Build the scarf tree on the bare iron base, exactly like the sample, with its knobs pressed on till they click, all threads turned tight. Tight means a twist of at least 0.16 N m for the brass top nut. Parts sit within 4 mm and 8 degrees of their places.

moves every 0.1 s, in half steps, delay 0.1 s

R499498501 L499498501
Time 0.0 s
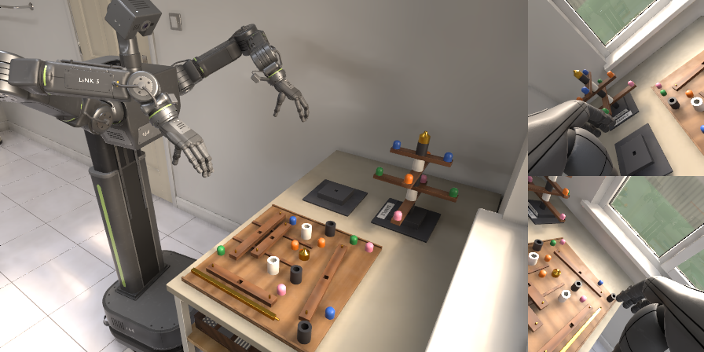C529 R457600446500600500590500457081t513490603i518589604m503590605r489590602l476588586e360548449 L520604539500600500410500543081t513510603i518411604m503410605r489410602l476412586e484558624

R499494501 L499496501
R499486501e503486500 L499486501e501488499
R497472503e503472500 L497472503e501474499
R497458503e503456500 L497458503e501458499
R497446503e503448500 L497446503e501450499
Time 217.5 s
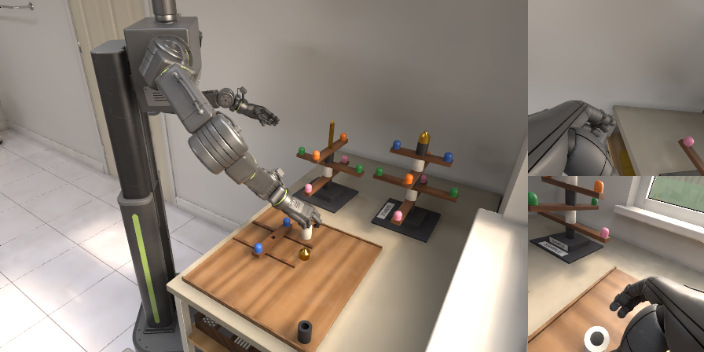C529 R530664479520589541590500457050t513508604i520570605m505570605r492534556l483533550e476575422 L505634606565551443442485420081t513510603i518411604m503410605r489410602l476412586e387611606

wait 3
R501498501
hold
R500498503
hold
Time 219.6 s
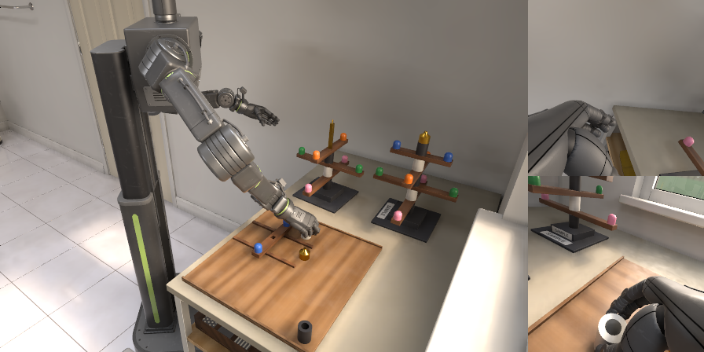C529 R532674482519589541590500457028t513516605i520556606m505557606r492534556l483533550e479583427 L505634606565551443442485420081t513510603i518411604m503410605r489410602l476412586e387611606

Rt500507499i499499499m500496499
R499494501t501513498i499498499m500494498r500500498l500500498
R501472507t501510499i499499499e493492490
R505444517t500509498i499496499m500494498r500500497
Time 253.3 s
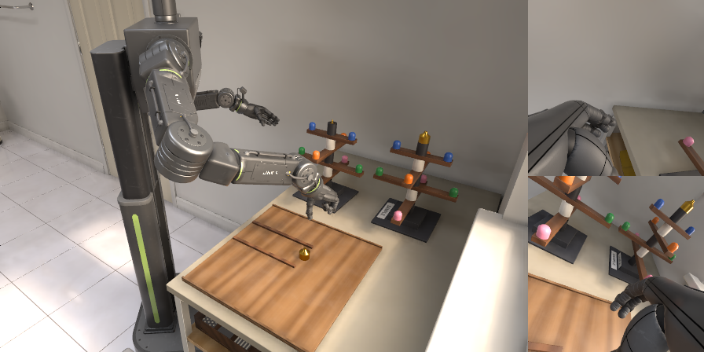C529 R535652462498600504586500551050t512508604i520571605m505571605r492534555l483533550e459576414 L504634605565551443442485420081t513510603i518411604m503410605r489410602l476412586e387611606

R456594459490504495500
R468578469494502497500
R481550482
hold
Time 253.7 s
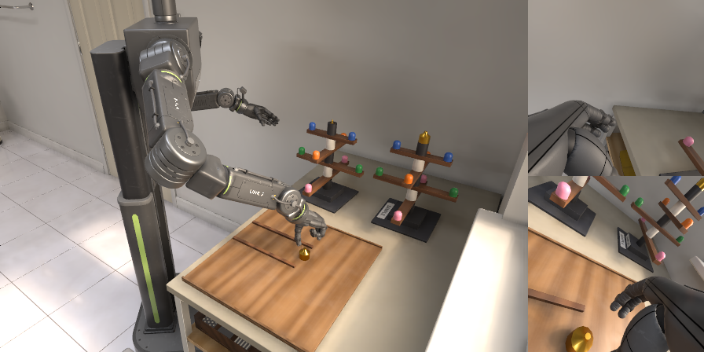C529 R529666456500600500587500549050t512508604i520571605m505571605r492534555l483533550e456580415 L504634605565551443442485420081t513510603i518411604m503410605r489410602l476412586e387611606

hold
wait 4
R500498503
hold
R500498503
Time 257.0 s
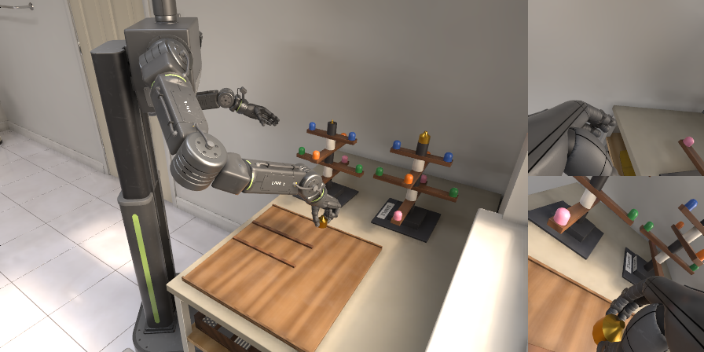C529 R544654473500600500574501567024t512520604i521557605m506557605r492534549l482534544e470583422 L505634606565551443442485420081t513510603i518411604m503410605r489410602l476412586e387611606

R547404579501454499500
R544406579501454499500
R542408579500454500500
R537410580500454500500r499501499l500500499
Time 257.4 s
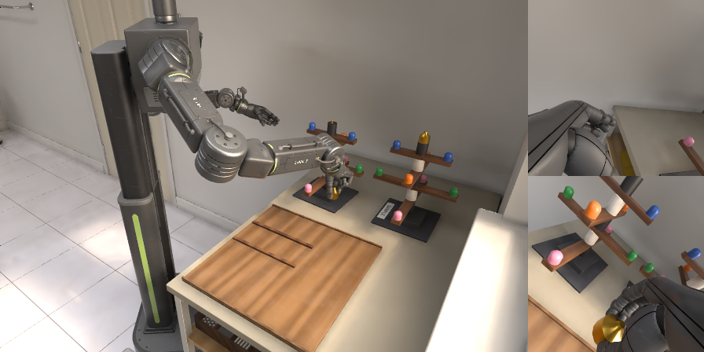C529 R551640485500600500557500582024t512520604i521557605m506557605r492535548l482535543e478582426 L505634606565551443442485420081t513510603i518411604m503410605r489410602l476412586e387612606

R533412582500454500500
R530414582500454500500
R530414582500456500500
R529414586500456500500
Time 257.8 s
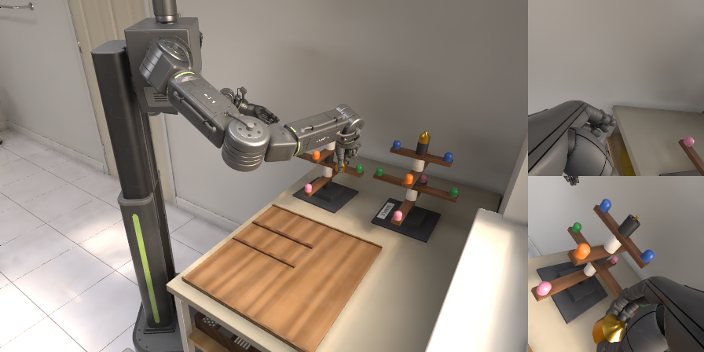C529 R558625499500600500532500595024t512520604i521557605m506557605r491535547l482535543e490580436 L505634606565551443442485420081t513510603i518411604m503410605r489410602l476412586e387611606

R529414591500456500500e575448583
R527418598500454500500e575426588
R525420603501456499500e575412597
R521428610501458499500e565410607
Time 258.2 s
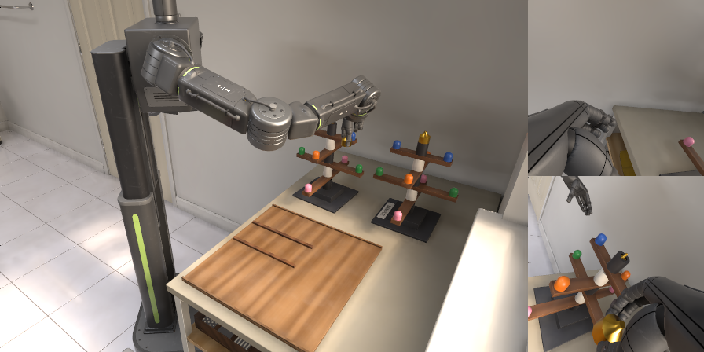C529 R563611514500600500506500600024t512520604i521557605m506557605r491535547l482535543e503573450 L505634606565551443442485420081t513510603i518411604m503410605r489410602l476412586e387611606

R515438618501460499500e553418620
R506460623500464500500e539434631
R497484622499468499500e526452632
R489506604500478497500e514472605
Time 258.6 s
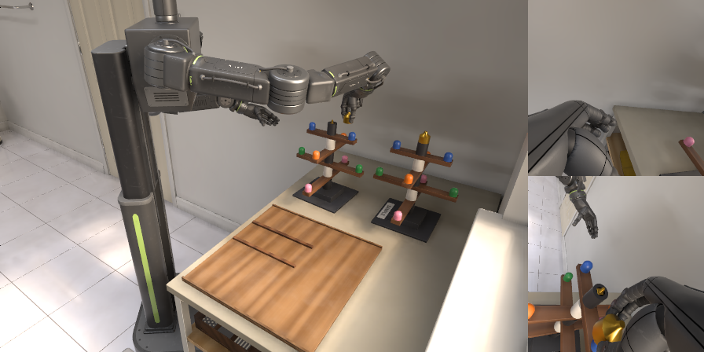C529 R566601534499600500481500598024t512520604i521557605m506557605r491535547l482535543e513559469 L505634606565551443442485420081t513510603i518411604m503410605r489410602l476412586e387611606

R484520582
R486518546
hold
hold
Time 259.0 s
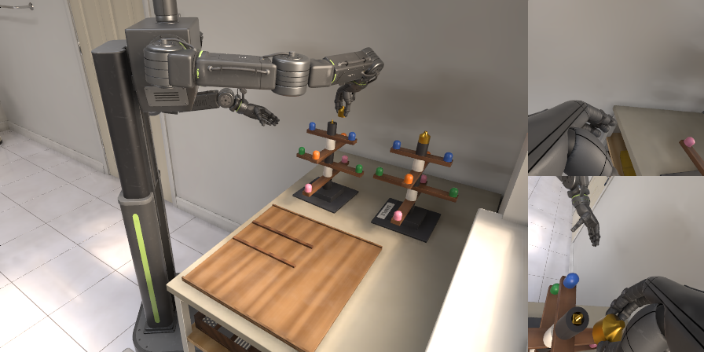C529 R565603549500600500472500596024t512520604i521557605m506557605r491535547l482535543e515556484 L505634606565551443442484420081t513510603i518411604m503410605r489410602l476412586e387611606

hold
R496498498500500500500
hold
R489498497
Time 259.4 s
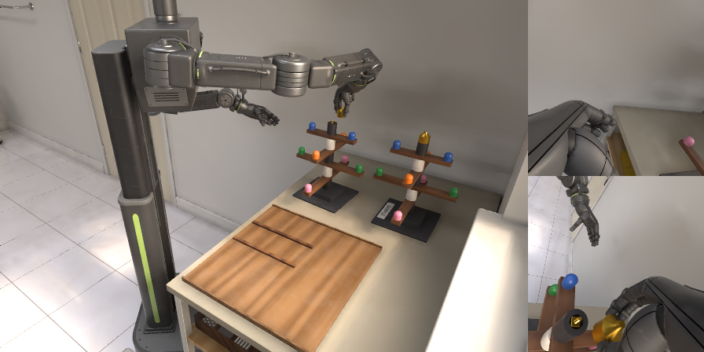C529 R564604550500600500472500596024t512520604i521557605m506557605r491535547l482535543e515556484 L505634606565551443442484420081t513510603i518411604m503410605r489410602l476412586e387611606

R475500491501500499500
R462500486504500499500
R455500482t503518495i498489497m499490496r500501500
R461502485504500499500
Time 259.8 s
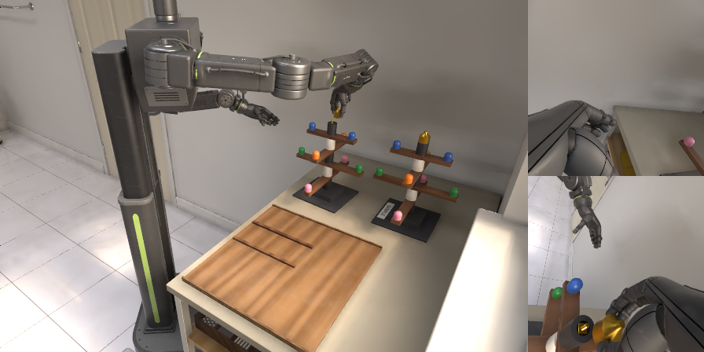C529 R560604548501600501472499596024t513520604i521557605m506557605r491535547l482535543e514557476 L505634606565551443442484420081t513510603i518411604m503410605r489410602l476412586e387611606

R475506491
R487508495
R496510498
R499508499
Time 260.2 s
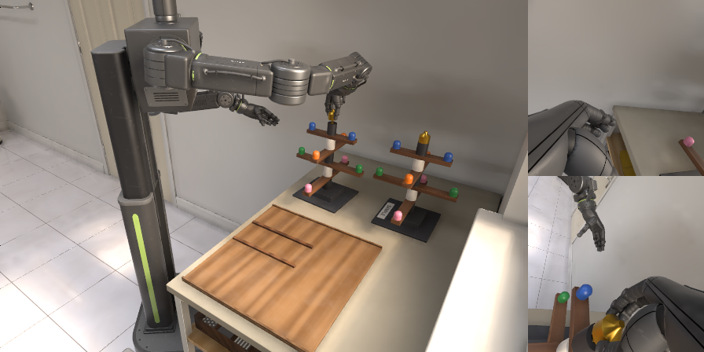C529 R557605547502600502472498596023t514520604i520557605m505556605r491536547l482535542e514558472 L505634606565551443442484420081t513510603i518411604m503410605r489410602l476412586e387611606

R499508499
R499506499
R497504500
R497502500
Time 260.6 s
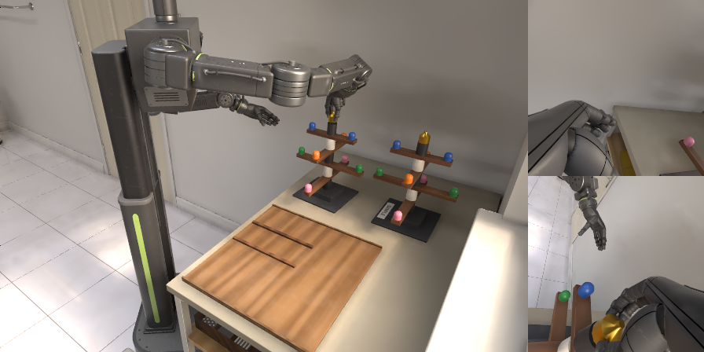C529 R557607547501600502472498596023t514520604i520557605m505556605r491536547l482535542e514559472 L505634606565551443442484420081t513510603i518411604m503410605r489410602l476412586e387611606

hold
Rt500518495m500492497
hold
hold
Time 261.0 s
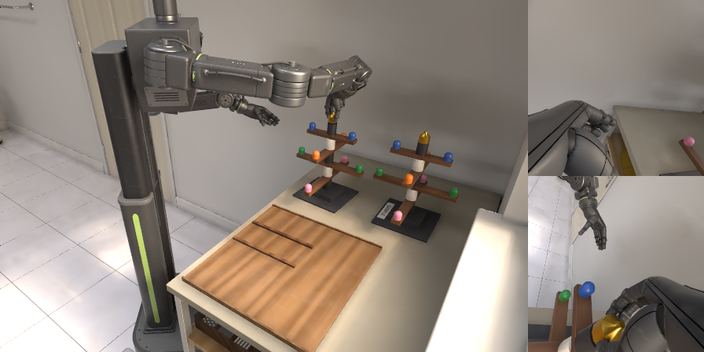C529 R557607547501600502472498596023t513520604i520557605m505556605r491536547l482535542e514559473 L505634606565551443442484420081t513510603i518411604m503410605r489410602l476412586e387611606

hold
R497498497
R496496496
hold
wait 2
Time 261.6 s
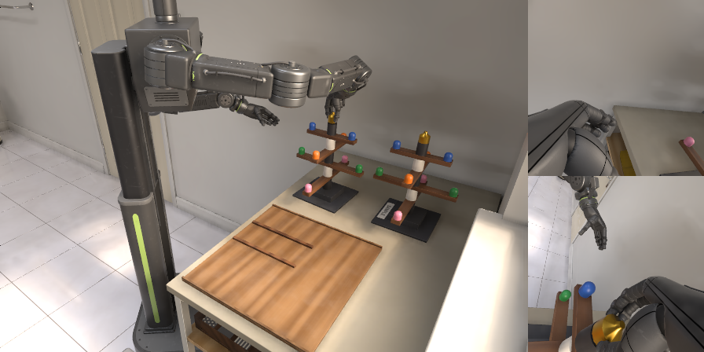C529 R557607547501600502472498596024t513520604i520557605m505556605r491536547l482535542e513559472 L505634606565551443442484420081t513510603i518411604m503410605r489410602l476412586e387611606

R496498498500542500500
R496498498500586500500e492468439
R496498498500616500500
R494498497501622499500
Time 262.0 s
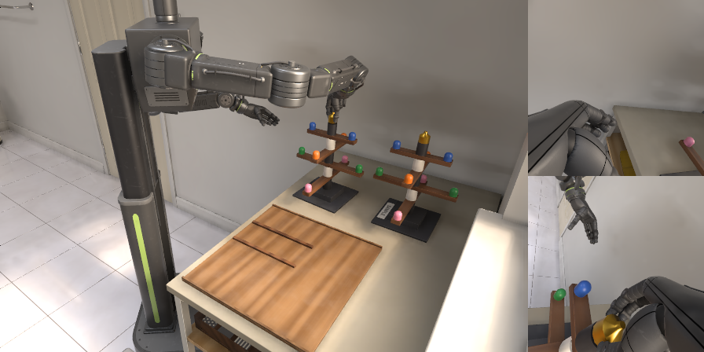C529 R557607547502600500501500600023t512520604i520556605m505556605r491536547l482535542e512555464 L505634606565551443442484420081t513510603i518411604m503410605r489410602l476412586e387611606

R496498498503620500500
R496498501503618500500
R497498503501620499500
R497498503500626497500
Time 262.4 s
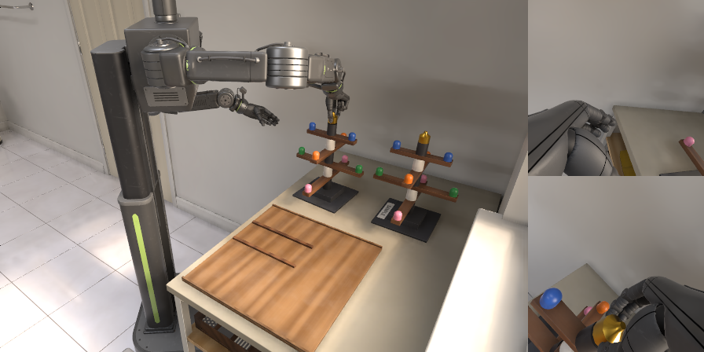C529 R556608547502600499558500581023t511520604i520556605m505556605r491536547l482535542e512546462 L504634606565551443442485420081t513510603i518411604m503410605r489410602l476412586e387611606

R500498500500630497500t504519495i498490497m500491496
R500498500500634497500e514488594
R500498500500634497500e508456622
R497498500497634497500e496430644
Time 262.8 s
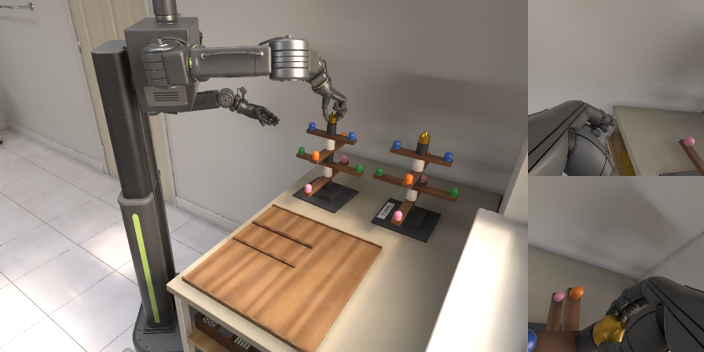C529 R556608547501600499598499520023t512520604i520556605m506556605r491536547l482535542e514544472 L505634606565551443442484420081t513510603i518411604m503410605r489410602l476412586e387611606

R497496500497612497500e488438630
R499496499497570497500
R499496499499532499500
R499496496
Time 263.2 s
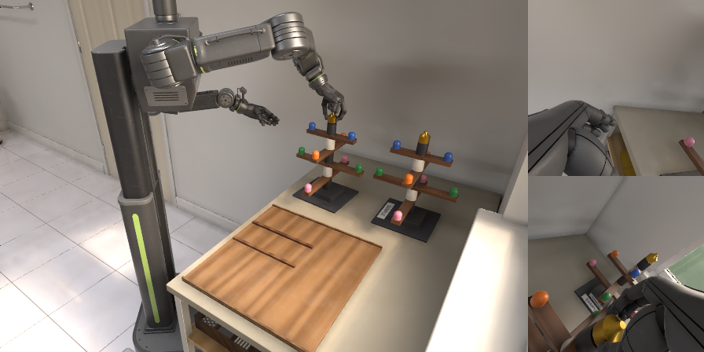C529 R557608548501600498589498454023t512520604i520556605m506556605r491536547l482535542e513534493 L505634606565551443442484420081t513510603i518411604m503410605r489410602l476412586e387611606

hold
hold
hold
R497498497501492501500t503513497i499493498m500494498e497486497
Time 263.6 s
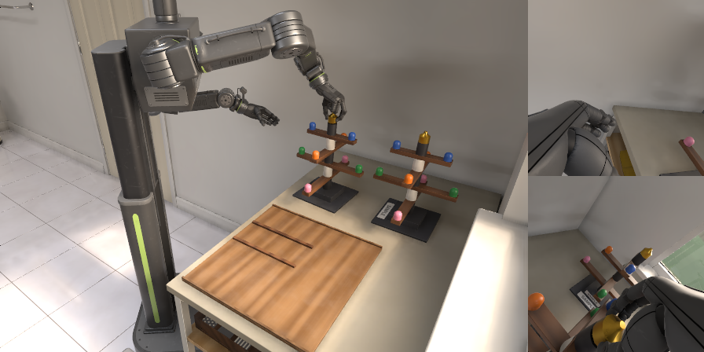C529 R557608547501600498588498453023t512520604i520556605m506556605r491536547l482535542e513534493 L505634606565551443442484420081t513510603i518411604m503410605r489410602l476412586e387611606

R497498497504480502500t501503500i500498500m500499500e498482486
R499498496504448502500t500499500i500501500m500501500
R497498497503414503500t499499500i500501500m500502500e504498422
R499500496501392501500t499499500i500502500m500502500e506520395
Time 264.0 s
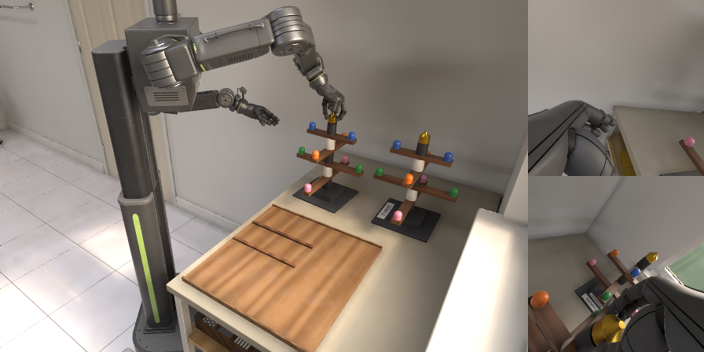C529 R557607548500600499593500463026t513519605i520557605m506557605r491536547l482535542e512532491 L504634606565551443442484420081t513510603i518411604m503410605r489410602l476412586e387611606

R497498497501382501500t499498500i500502500m500503500
R497498497501380499500t499496500i500504500m500504500
R497498497501378499500t500497500i500503500
R497498497503382500500t500499500r500500501l500500501
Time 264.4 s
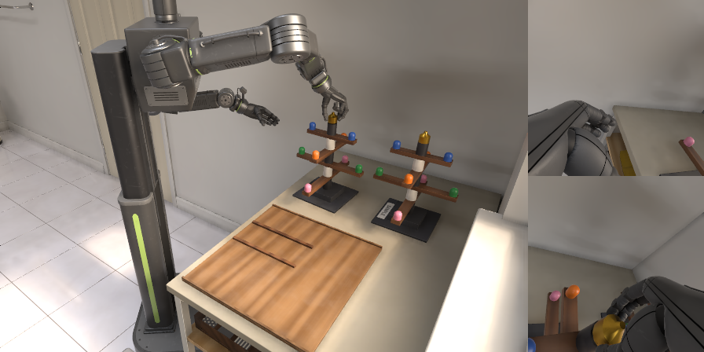C529 R557608547499600499593501536033t512515605i520561605m506561605r491536547l482535542e512535471 L505634606565551443442484420081t513510603i518411604m503410605r489410602l476412586e387611606

R499498499503386500500r500500503l501498504
R501496499503390500500i499501500r500499503l500499503
R501498499503390500500t501501500r500498506l501498505
R500498500503388500500r500499503
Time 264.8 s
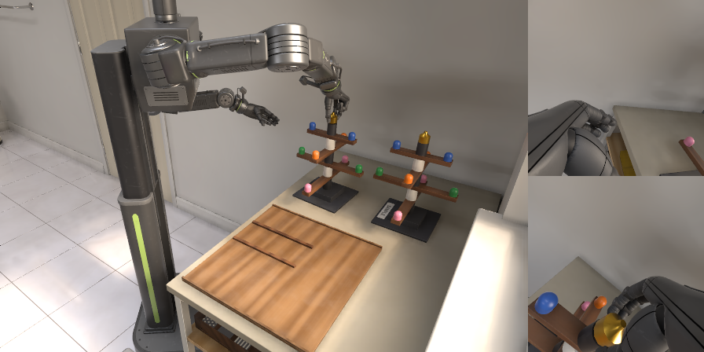C529 R556608547499600498557502582035t512515605i520562605m506562605r491536549l482534545e512539466 L504634606565551443442484420081t513510603i518411604m503410605r489410602l476412586e387611606

R499498499503382500500m500501500r500500503l501499503
R497498500503378500500r500500502e511564564
R496498501504378502500l500500501
R494498503504402502500l500500501e509520594
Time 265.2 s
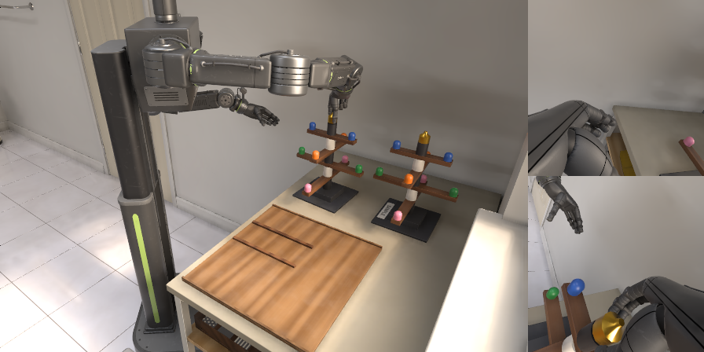C529 R557608547500600498485502599035t513516605i520563605m506563605r492535554l482532549e514555473 L505634606565551443442485420081t513510603i518411604m503410605r489410602l476412586e387612606

R494496503503440500500r500500501
Rr500499501
hold
hold
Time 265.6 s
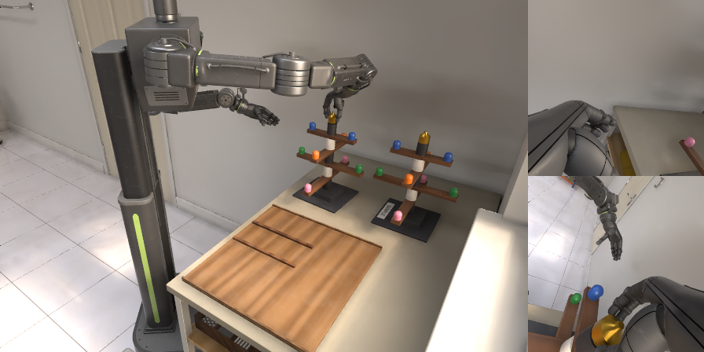C529 R556607548500600500452500588035t513516605i519563605m506563605r492534555l482532550e515555481 L505634606565551443442484420081t513510603i518411604m503410605r489410602l476412586e387611606

hold
hold
R499500499
R499500499
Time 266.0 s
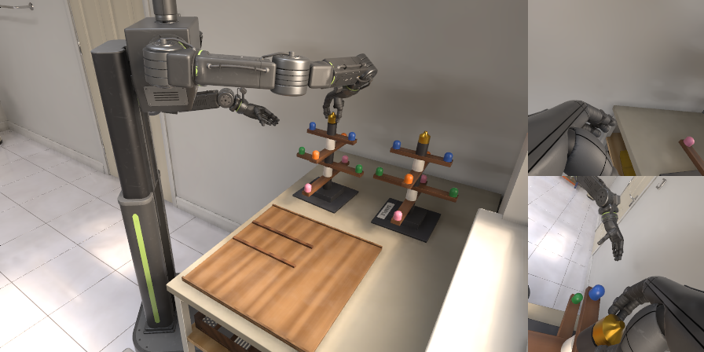C529 R557607547500600500452500588035t513516605i519563605m506563605r492534555l482532550e515555481 L505634606565551443442484420081t513510603i518411604m503410605r489410602l476412586e387611606

R499500499
R499500499
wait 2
Rt500501500i500499500
R499498499500504500500t500506500i500495500m500495500
R499498499500506500500
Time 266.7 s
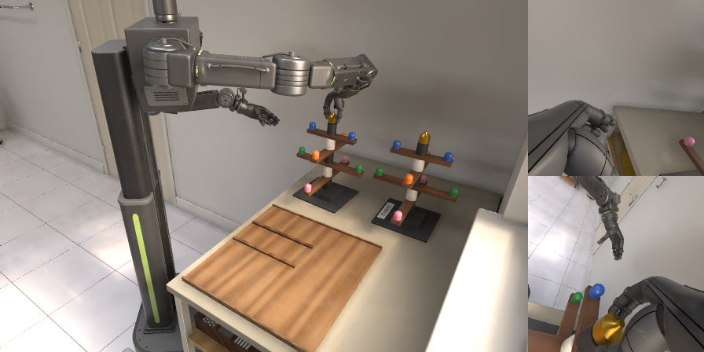C529 R557608547500600500453500588033t513517605i519562605m506562605r492534555l482532550e515556481 L505634606565551443442484420081t513510603i518411604m503410605r489410602l476412586e387611606

R497498497500508500500t500506500i500495500m500495500
R497498497500508500500t500501500i500499500m500495500
R497498497500510500500t501508498i500496499m499497499
R496500498500516500500t501516496i499492498m499494498r500500498l500501498
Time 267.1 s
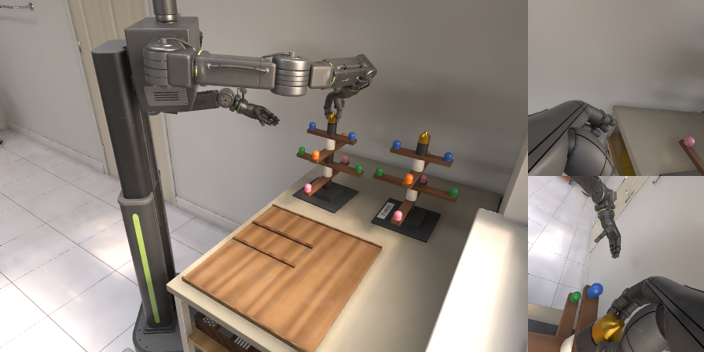C529 R557608547500600500457500590026t513520605i520559606m506558606r492534555l482532550e514555479 L505634606565551443442484420081t513510603i518411604m503410605r489410602l476412586e387611606

R499500499500552500500t502523493i499489497m499492497l501500498
R499498499499592499500t502521493m500492497r500500497e491466418 Le503504500
R497498497500622497500t503521493i499487496m500491496l501500498
R496498498501632499500r500500498e486396447
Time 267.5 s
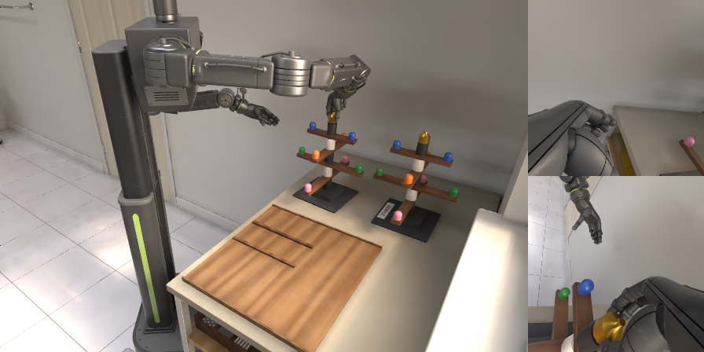C529 R557608547500600498499502600022t511523604i521558605m505557605r492533553l483533547e513551469 L505634606565551443442484420081t513510603i518411604m503410605r489410602l476412586e387611606

R494496500504622499500t504520494i498487497m500491497r500500498l500500498
R496496498504608499500r500500498l500500498
R494498500503600500500e490414537
R496498498501608501500t505521493r500500498l500501498e498468527
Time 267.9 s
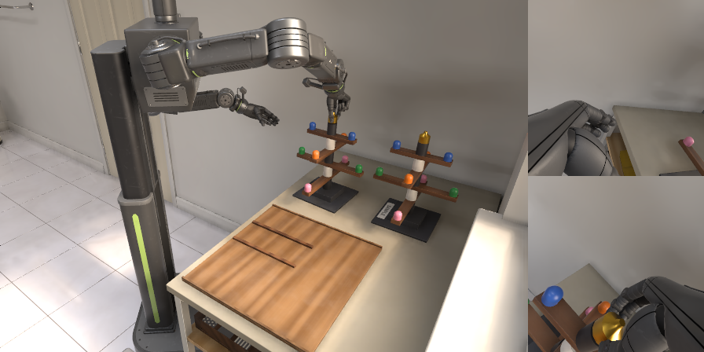C529 R557608547500600499556501583022t511522604i521558605m505557605r492533551l482533545e512535468 L504634606565551443442485420081t513510603i518411604m503410605r489410602l476412586e387611606

R497498500501624499500
R501498499502636496500e513520554
R503496500502642496500t505521493r500501498l500501499
R500496500500644497500e508518599
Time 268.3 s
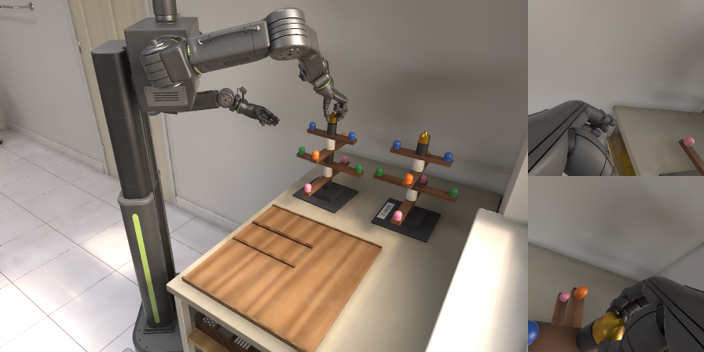C529 R557608547499600500599501516022t512522604i521558606m505556605r492533549l482534544e512532477 L505634606565551443442485420081t513510603i518411604m503410605r489410602l476412586e387611606

R497498503499638499500e497496622
R496496501499602499500e491486602
R494496500
R494496497497522500500i497487496r500501499
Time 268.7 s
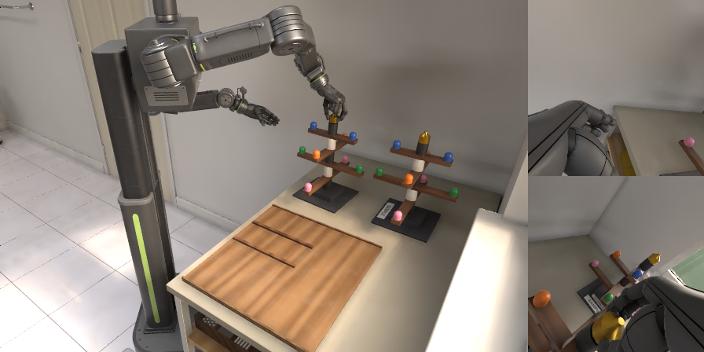C529 R557608548500600500589500455022t512523604i521558606m505556605r492534548l482535543e512531493 L505634606565551443442484420081t513510603i518411604m503410605r489410602l476412586e387611606

hold
hold
hold
hold
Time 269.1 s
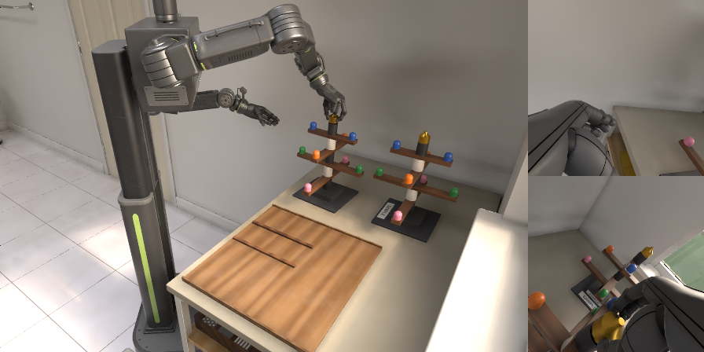C529 R557608547500600499588500452022t513522604i520558606m505556605r492535547l482535543e512531494 L505634606565551443442484420081t513510603i518411604m503410605r489410602l476412586e387611606

hold
hold
R497494497
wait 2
R499494499503494500500t502512497i499492498m500496498r500501500
R499494499503480500500t500501500i500499500m500499500r500501500
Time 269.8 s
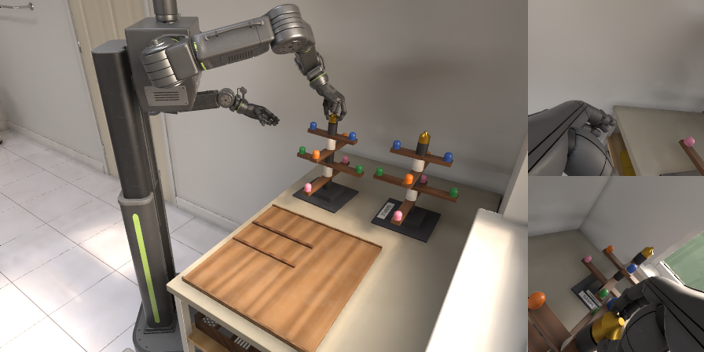C529 R557608547500600499588500453022t513522604i520558606m505556605r492535547l482535543e512531494 L505634606565551443442484420081t513510603i518411604m503410605r489410602l476412586e387611606

R497494497503448500500t500499500i500501500m500501500r500499500
R496496496500414500500t500499500i500501500m500502500r500499500e507508420
R496498496500392500500t500499500i500502500m500502500e507528394
R497498497500382500500t500498500i500502500m500503500
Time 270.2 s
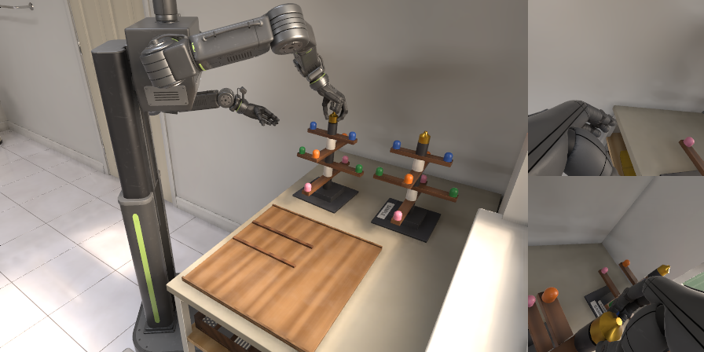C529 R557607547500600500600500492028t513520605i520561606m505559605r492535547l482535543e513532483 L504634606565551443442484420081t513510603i518411604m503410605r489410602l476412586e387611606

R497500497501380499500t500495500i500504500m500505500r500500502l500499502
R497500497501378499500i500503499m500504500r500499505l500499504
R496500498503384500500t500497500i500501500r500499504
R499498499503388500500i500499500
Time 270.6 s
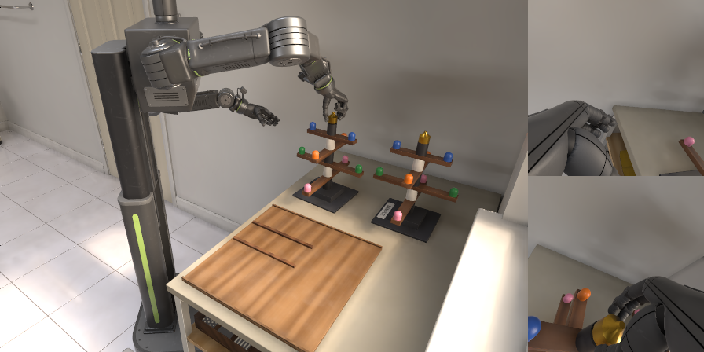C529 R557608547499600499586501552035t513516605i520564605m505563605r492534550l482534546e512535471 L505634606565551443442484420081t513510603i518411604m503410605r489410602l476412586e387611606

R500496500503392500500r500500502l500500501
R501496499503392500500t500501500l500500501
R500498500503390500500l500500501
R499500499503384500500r500500503l501499503e509586527
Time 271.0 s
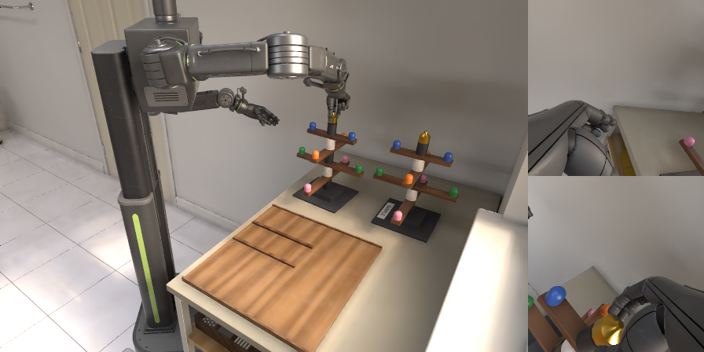C529 R557607547499600498531502595035t513516605i520563606m505563605r492534553l482533548e512546465 L505634606565551443442484420081t513510603i518411604m503410605r489410602l476412586e387611606

R497500500503380500500 Le501500501
R496498501503376500500l500500501
R494498503503398500500l500500501e509524594
R494500503503436500500
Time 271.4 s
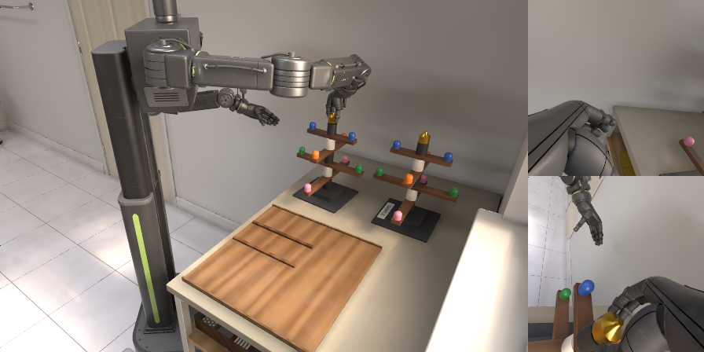C529 R557607547500600499470501595035t513516605i520563606m505563605r492534555l482533550e514554473 L505634606565551443442485420081t513510603i518411604m503410605r489410602l476412586e387611606

hold
R497496497
hold
hold
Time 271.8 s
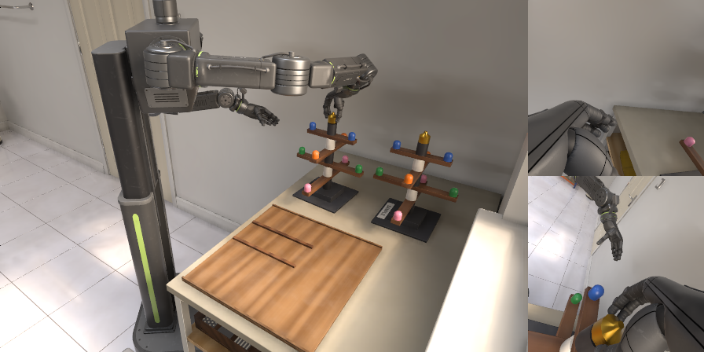C529 R557607547500600500452500588035t513516605i520563606m505563605r492534555l482533550e515556481 L505634606565551443442484420081t513510603i518411604m503410605r489410602l476412586e387612606

hold
hold
R499500499
R499502499
hold
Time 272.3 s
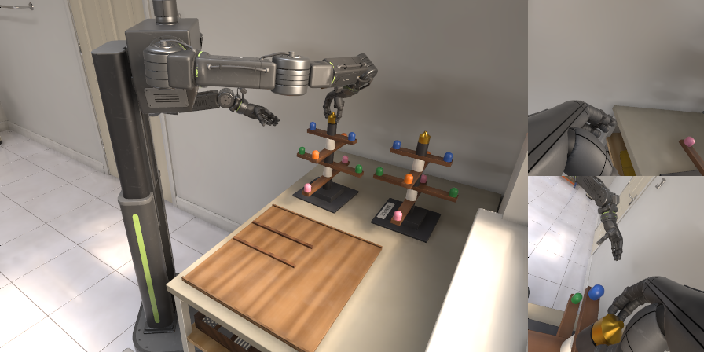C529 R557607547500600500453500588035t513516605i520563606m505563605r492534555l482533550e515555481 L505634606565551443442484420081t513510603i518411604m503410605r489410602l476412586e387612606

hold
hold
R497500497500502500500t499504500i500496500m500497500
R496498498500506500500t499506500i500494500m500495500
R497498497500508500500i500493500
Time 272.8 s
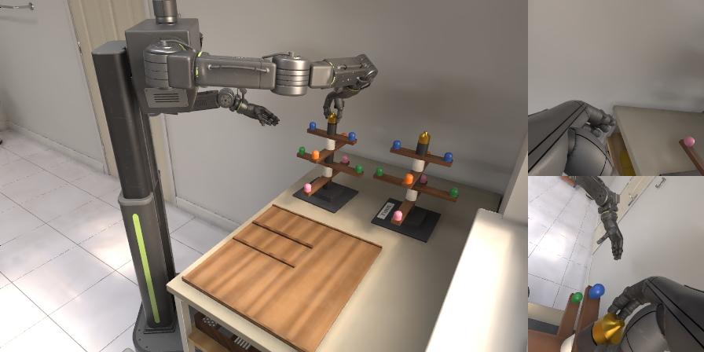C529 R557608547500600500453500588034t513517605i520563606m505563605r492534555l482533550e515556481 L505634606565551443442484420081t513510603i518411604m503410605r489410602l476412586e387612606

R499498499501508499500t500505500i500494500m500495500
R499498499501508499500t501505499i500496499m500499500
R497500500500516500500t501513496i499493498m500496498r499500498l500500498
R499500499499552499500t502521493i498490497m500493497
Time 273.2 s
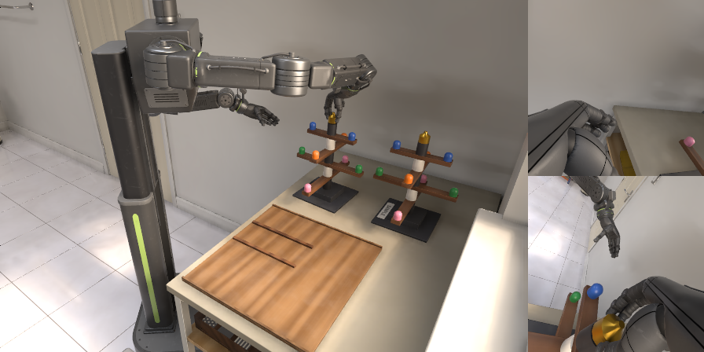C529 R557608547500600500458500591026t512520605i521558606m505558606r492534555l482533550e514556478 L505634606565551443442484420081t513510603i518411604m503410605r489410602l476412586e387612606

R497498497499594499500t502522493i498488497m500491497r500500497l501500498e490466416
R497498497499622499500t504521493i498487496m500491497l501500498
R494498497503632500500r500500498e487394452
R494496500504622499500r500500498l501500498
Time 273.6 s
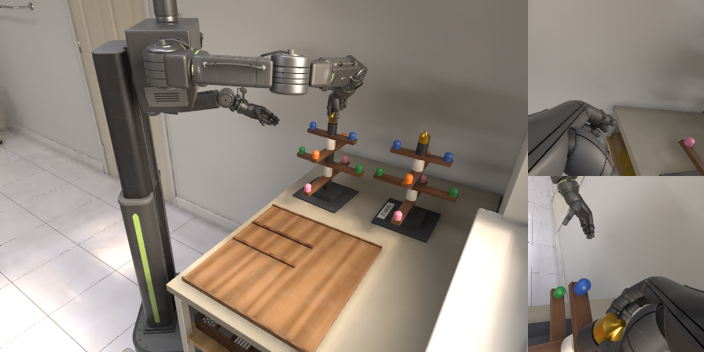C529 R557608547500600498509502600023t511522604i521558606m505557605r492534553l483533548e513547467 L505634606565551443442485420081t513510603i518411604m503410605r489410602l476412586e387611606

R494496497504610499500r500500498l500500498e487380521
R493498498503602500500e492432524
R496498498501612501500r500500498l500500498e499474528
R500496500501626499500
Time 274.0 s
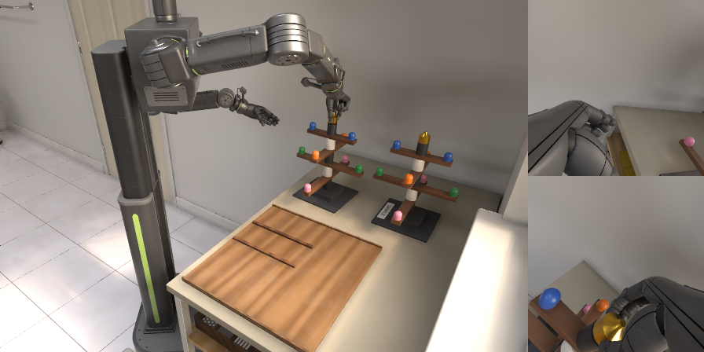C529 R557608547500600499562501578023t511522604i521558605m505557605r492533551l482533546e511532469 L504634606565551443442484420081t513510603i518411604m503410605r489410602l476412586e387611606

R503496500502638496500
R501496501502642496500t505521493r500501498l500501499
R499496501500644497500
R497496500499636499500e498500617
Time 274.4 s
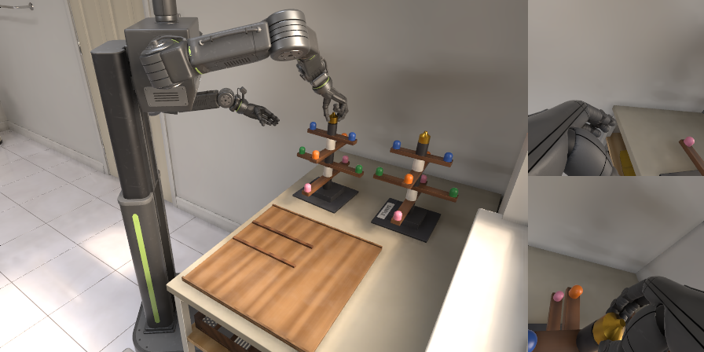C529 R557608547499600501600501504022t511522604i521558605m505557605r492534549l482533544e513533481 L505634606565551443442485420081t513510603i518411604m503410605r489410602l476412586e387611606

R496496498499596499500e493488597
R494496500499552499500
R496496498t505521493r499501499l500501499
hold
